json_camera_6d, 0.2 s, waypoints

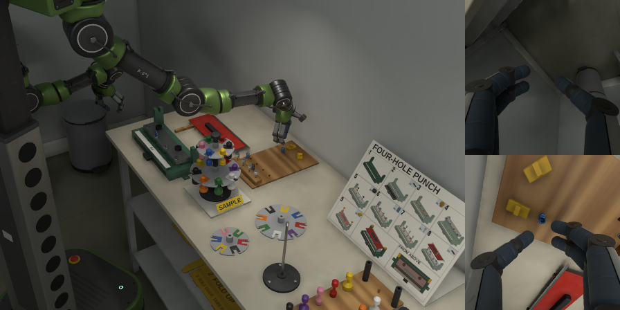R 187 -64 2091, -3 81 58, -46 51 -73, 22, tips 0 -20 145, 12 19 147, -12 19 146. L -495 -196 2318, 17 60 78, -98 1 20, 32, tips 0 25 145, 12 -24 147, -12 -24 146. Base. Camera 2038, 2 -81 -58
{"right": {"position": [0.187, -0.064, 2.091], "rotation": [0.887, 0.288, -0.362, -0.462, 0.507, -0.728], "gripper": 0.022, "thumb": [0.000, -0.020, 0.145], "index": [0.012, 0.019, 0.147], "middle": [-0.012, 0.019, 0.146]}, "left": {"position": [-0.495, -0.196, 2.318], "rotation": [-0.115, 0.801, -0.588, -0.979, 0.009, 0.203], "gripper": 0.032, "thumb": [0.000, 0.025, 0.145], "index": [0.012, -0.024, 0.147], "middle": [-0.012, -0.024, 0.146]}, "base": [0.000, 0.000, 0.000]}

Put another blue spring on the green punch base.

{"right": {"position": [0.187, -0.049, 2.102], "rotation": [0.887, 0.290, -0.360, -0.461, 0.510, -0.726], "gripper": 0.016, "thumb": [0.000, -0.018, 0.145], "index": [0.012, 0.018, 0.146], "middle": [-0.012, 0.017, 0.146]}, "left": {"position": [-0.495, -0.196, 2.318], "rotation": [-0.115, 0.801, -0.588, -0.979, 0.009, 0.204], "gripper": 0.032, "thumb": [0.000, 0.025, 0.145], "index": [0.012, -0.023, 0.146], "middle": [-0.012, -0.025, 0.146]}, "base": [0.000, 0.000, 0.000]}
